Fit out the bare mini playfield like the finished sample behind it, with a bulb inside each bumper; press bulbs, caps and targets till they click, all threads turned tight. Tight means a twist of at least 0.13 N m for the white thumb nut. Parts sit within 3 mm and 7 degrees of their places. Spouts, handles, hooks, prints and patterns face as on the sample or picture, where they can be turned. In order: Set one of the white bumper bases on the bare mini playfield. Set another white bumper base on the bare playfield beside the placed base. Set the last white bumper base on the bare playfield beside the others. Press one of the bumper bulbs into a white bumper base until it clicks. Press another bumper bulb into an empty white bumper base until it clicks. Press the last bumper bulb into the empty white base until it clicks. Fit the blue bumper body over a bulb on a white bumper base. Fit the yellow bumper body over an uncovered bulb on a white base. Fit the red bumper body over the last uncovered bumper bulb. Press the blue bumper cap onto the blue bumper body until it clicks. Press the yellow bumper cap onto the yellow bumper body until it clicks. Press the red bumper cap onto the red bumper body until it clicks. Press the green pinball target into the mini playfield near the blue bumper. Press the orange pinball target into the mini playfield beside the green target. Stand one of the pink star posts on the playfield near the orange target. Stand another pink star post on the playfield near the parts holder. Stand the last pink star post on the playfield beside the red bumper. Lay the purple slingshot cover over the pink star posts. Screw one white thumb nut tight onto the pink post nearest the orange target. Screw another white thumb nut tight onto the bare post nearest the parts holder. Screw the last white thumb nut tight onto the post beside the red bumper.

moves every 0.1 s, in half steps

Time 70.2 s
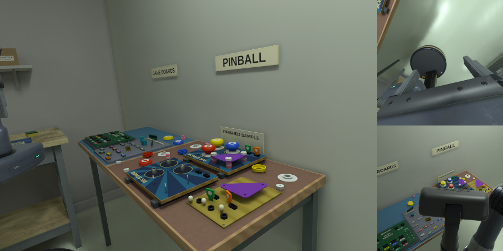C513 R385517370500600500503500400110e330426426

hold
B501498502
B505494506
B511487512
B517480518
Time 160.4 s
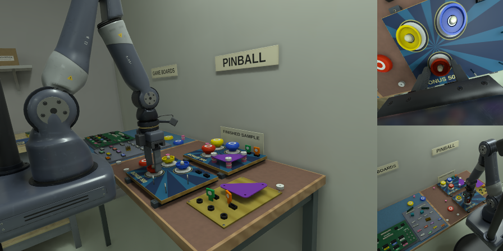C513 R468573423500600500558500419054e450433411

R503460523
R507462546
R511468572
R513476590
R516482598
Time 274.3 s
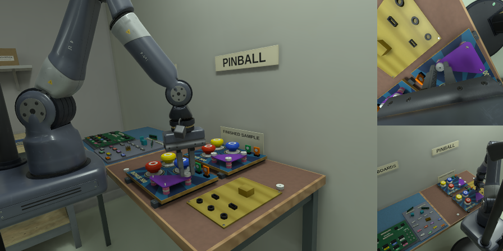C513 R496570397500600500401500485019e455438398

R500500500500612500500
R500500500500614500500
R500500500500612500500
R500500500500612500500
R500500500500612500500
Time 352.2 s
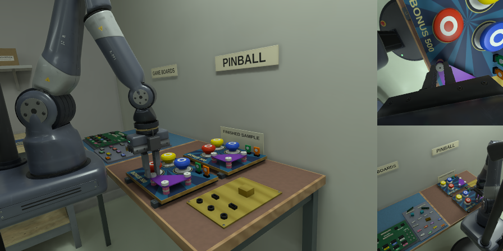C513 R471571401500600500588500548019e444432400

R500500500500612500500
R500500500500612500500
R500500500500612500500
R500500500500612500500
R500500500500612500500
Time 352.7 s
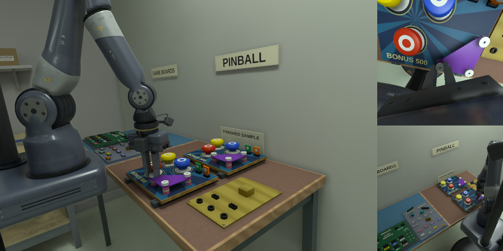C513 R471571401500600501590500457019e444432400

R500500500500612500500
R500500500500612500500
R500500500500610500500
R500500500500610500500
R500500500500612500500
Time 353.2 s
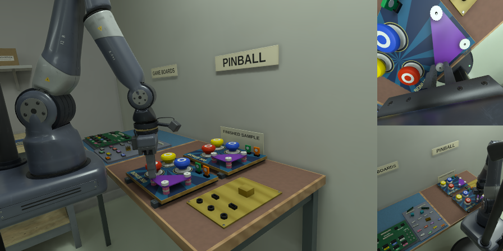C513 R471571401500600501508501400019e444432400

R500500500500610500500
R500500500500610500500
R500500500499614502500
R500500500499612502500
R500500500500612500500
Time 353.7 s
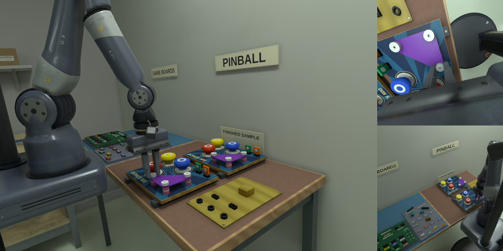C513 R471571401500600500418501442019e444432400

R500500500500612500500
R500500500500612500500
R500500500500612500500
R500500500500612500500
R500500500502612501500
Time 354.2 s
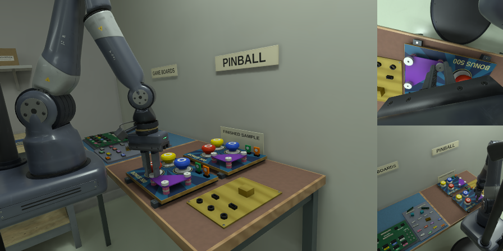C513 R471571401500600500414500551019e444432400

R500500500502610501500
R500500500500610500500
R500500500500606500500
R500500500500566500500
R500500500500524500500
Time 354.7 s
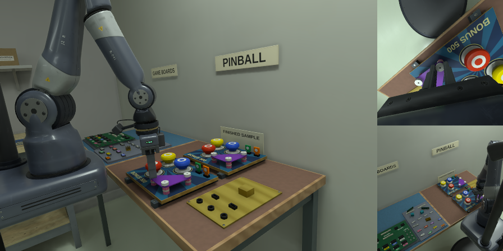C513 R471571401500600500478500597019e444432400

hold
hold
R500500500500456500510
R500500500500412500508
R500500500502396501500
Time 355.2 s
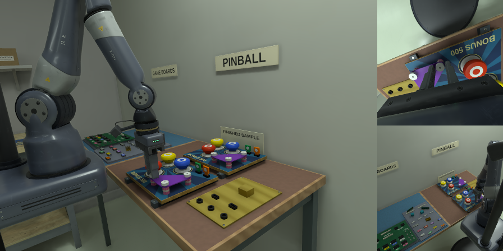C513 R471571401500600500441500580027e444432400

R500500500502394501500
R500498500500392500500
R498498499500394500500
R498500499500394500500
R500500500500392500500
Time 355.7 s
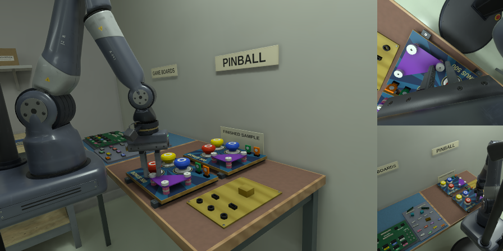C513 R471571401500600500400500493027e444432400

R500500500500394500500
R500500500500394500500
R498500499500394500500
R500498500500392500500
R500498500500392500500
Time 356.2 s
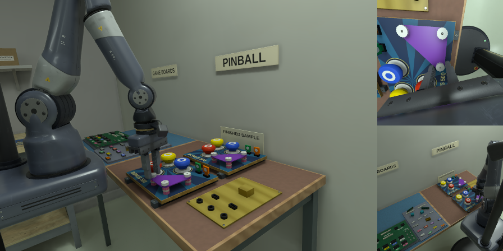C513 R471571401500600500452500413027e444432400

R500500500500394500500
R500500500500394500500
R500500500500394500500
R501500498500394500500
R499500497500394500500
